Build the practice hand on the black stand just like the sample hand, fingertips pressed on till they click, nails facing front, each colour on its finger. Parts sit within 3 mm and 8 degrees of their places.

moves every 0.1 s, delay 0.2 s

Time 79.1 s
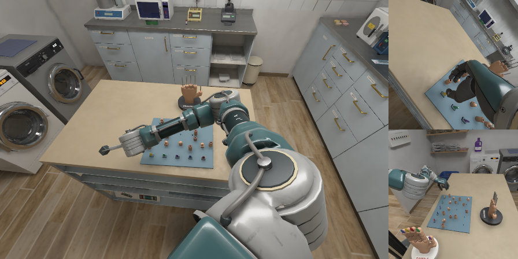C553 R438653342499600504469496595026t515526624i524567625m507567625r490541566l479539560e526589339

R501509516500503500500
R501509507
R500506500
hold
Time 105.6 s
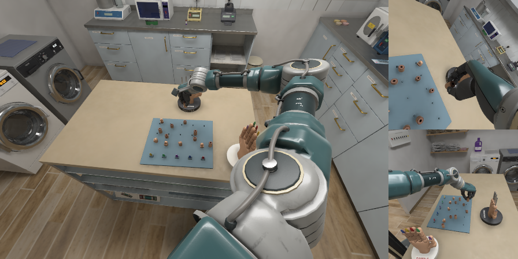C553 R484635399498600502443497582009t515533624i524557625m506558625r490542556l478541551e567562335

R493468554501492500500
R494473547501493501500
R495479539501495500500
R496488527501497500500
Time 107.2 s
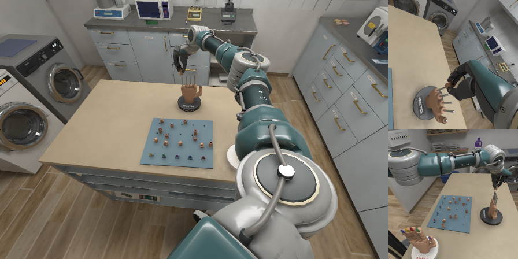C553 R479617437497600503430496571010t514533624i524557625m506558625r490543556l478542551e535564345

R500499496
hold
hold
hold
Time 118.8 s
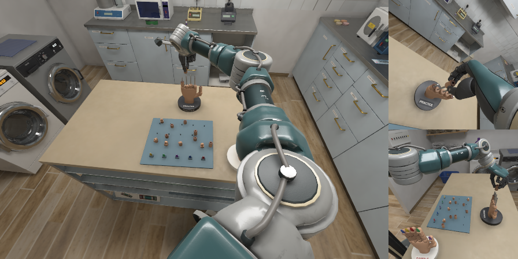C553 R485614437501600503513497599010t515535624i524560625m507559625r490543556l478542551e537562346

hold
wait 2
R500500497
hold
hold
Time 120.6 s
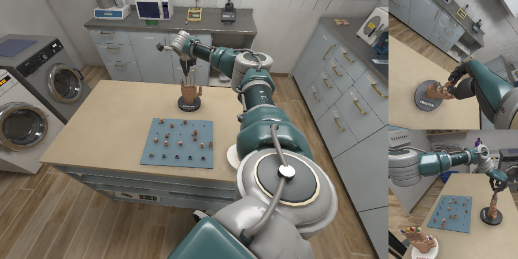C553 R485620436500600504513496599010t515535624i524560625m507559625r490543556l478542551e537564345

R497518498498500484500
R496516499498500482500
R497515498498500482500
R497516498498500483500
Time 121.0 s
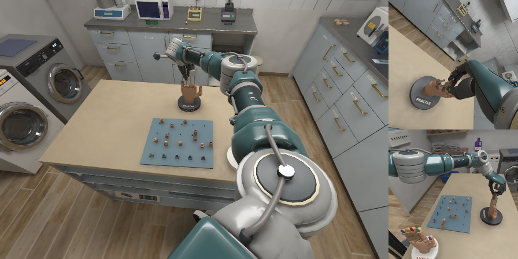C553 R485628436520598501512496599010t515535624i524560625m507559625r490543556l478542551e526566346

R498514498499500488500
R499510497499500493500
R501504497500500497500
R501501497
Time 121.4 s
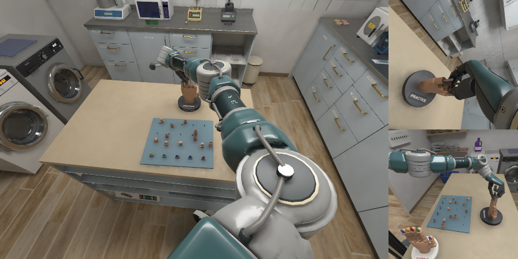C553 R485633437537593499512496599010t514535624i524559625m507559625r490543556l478542551e512570344

hold
hold
Rt501507498i499496499m500497499
R501498497t500499500i500499500m500499500
Ri500501500m500501500
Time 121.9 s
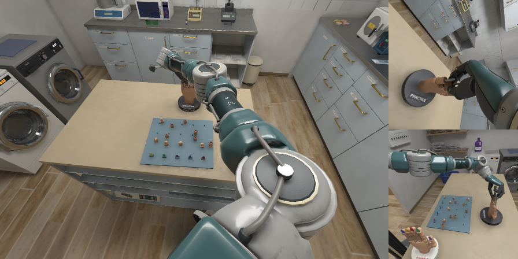C553 R485634437537593499512496599010t515534624i524559625m507560626r490543556l478542551e511570344

Rt500499500i500502500m500502500
Rt500499500i500503500m500503500
Rt500498500i500503500
Rt500494500i500506500m500506499r500500503l501498502
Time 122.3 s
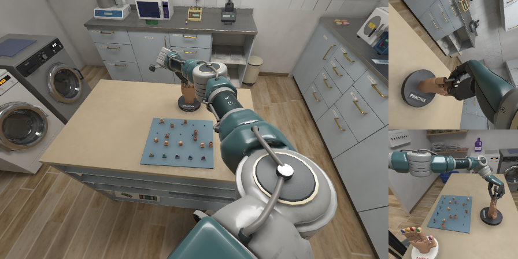C553 R485634437537593499512496599015t515532625i524561625m507562626r490543556l478542551e511570344

Rm500505499r500499504l501498503
Ri500502500r500498507l501498506
R500498496
Rr500501503l500500503
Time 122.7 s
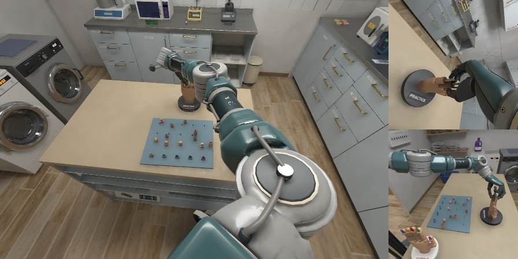C553 R485634437538593499512496599026t514527625i524567625m507567625r490542559l479540554e511570344

R501498496r500500502l500500502
Ri500501500r500500502
hold
Rr500499501l501500501
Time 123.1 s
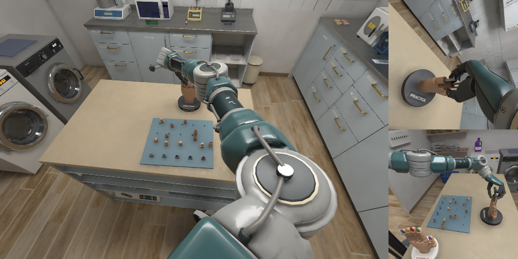C553 R485634436537593499512496599026t514526625i524567625m507568625r490541564l478539558e511570344

R501495496r500499501
R501489496
R501478495
R501466493
R502462487500501501500
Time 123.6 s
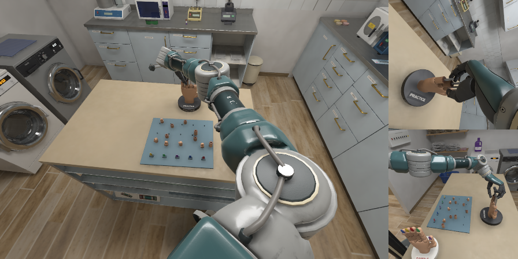C553 R485631436538593500512496599027t514526625i524568625m507568625r490540566l479539560e514568345

R505467477500503502500
R507481467500505503500e535489502
R509497461500507503500e533495500
R508510461500508504500
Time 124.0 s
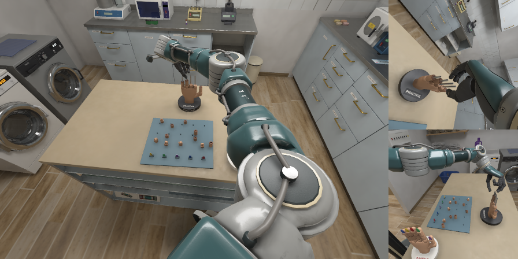C553 R486619432536593499513495599027t514526625i524568625m507568625r490540566l479539560e523563346

R507516466500509504500
R507520467501512506500
R509526461502516508500
R511532454504519510500
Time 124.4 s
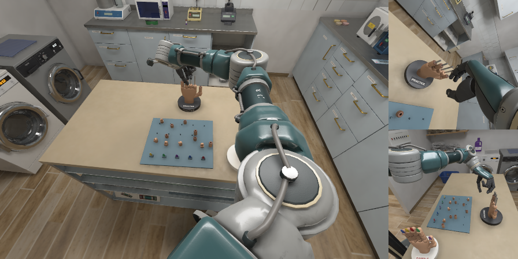C553 R489621418531595497523495597027t514526625i524568625m507568625r490540566l479539560e536563346

R512537450505521511500
R512541447505521510500
R512542447505521509500e517511493
R511541449506518508500e512511494
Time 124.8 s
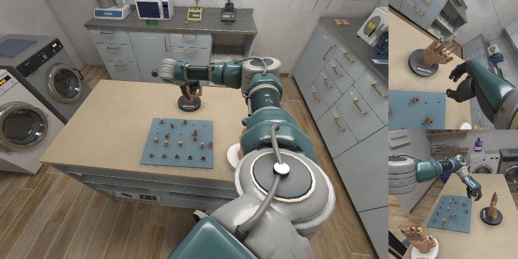C553 R492633401517598496547495588027t514526625i524568625m507568625r490540566l479539560e546567343

R509538455505516506500e508511495
R508534463504511504500
R505529472502507502500
R504523481501503501500
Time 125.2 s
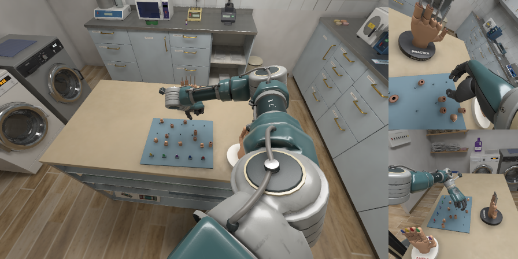C553 R496650382505600501568496573027t514526625i524568625m507568625r490540566l479539560e551572341

R502516489
R501509495
R500503498
hold
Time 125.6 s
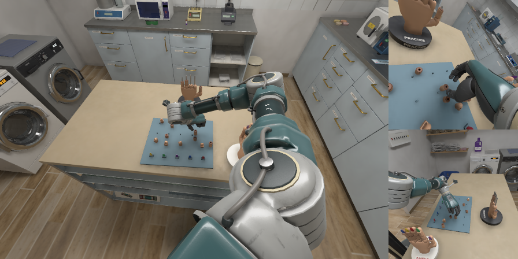C553 R498660374503600503573496568027t514526625i524568625m507568625r490540566l479539560e551575340

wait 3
R500500500
R500500501
hold
hold
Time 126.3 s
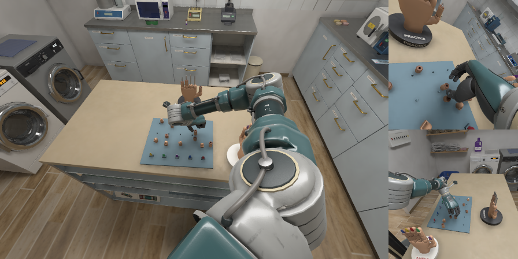C553 R498661374503600503573496568027t514526625i524568625m507568625r490540566l479539560e551576340

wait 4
R501503498
R501508497
R501514497
R501517498
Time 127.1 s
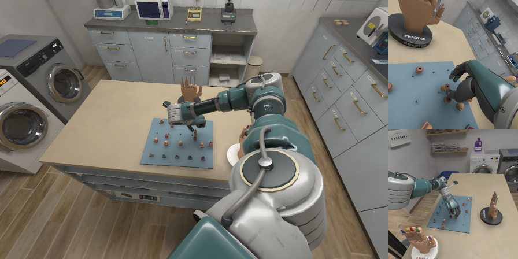C553 R498661375503600503573496568027t514526625i524568625m507568625r490540566l479539560e551576340

R501514499
R501509498
R500504498
hold
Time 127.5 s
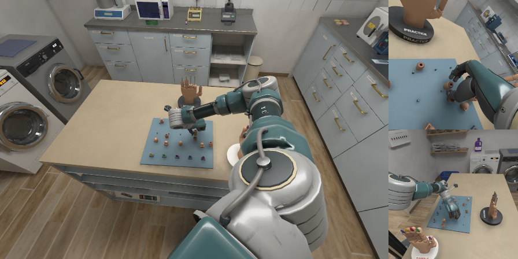C553 R498668374503600503573496568027t514526625i524568625m507568625r490540566l479539560e549579339

hold
hold
Rt501506500i500496500m500495500
R500500499
Rt500505500i500496500m500495500
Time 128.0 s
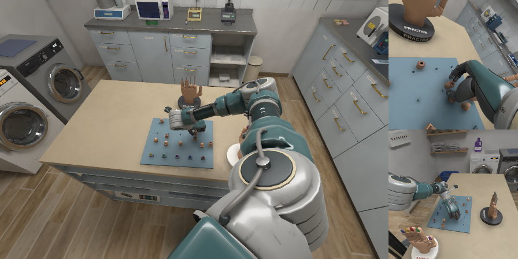C553 R498669374503600503573496568026t514526625i524567625m507568625r490540566l479539560e549580339

Rt500505500i500496500m500495500
Rt500505500i500496500m500495500
Rt500500499i500496500m499500500
Rt500499499i500495500
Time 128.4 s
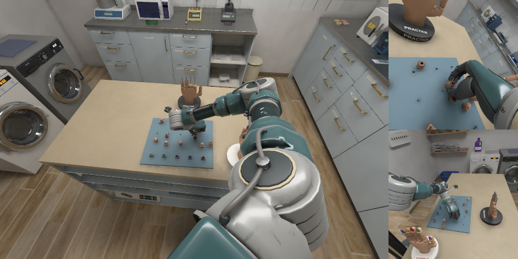C553 R498669374503600503573496568014t515533625i524562625m507561626r490540566l479539560e549580339

Rt500506499i499499500m500497499
Rt501512497i499498499m500494498r500501498l500500498
Ri499499499r500500497
Rt501511497i499497498r500500497l501500497
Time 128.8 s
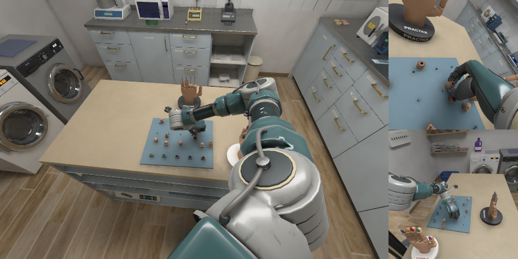C553 R498669374503600503573496568011t515534624i524560626m506561625r490540565l479539559e549580339

R500496499i499495498m500494497r500500497
R500489498r500500497l501501497
R500480503500499500500m500494498r500500497
R499472512r500500497l500500498
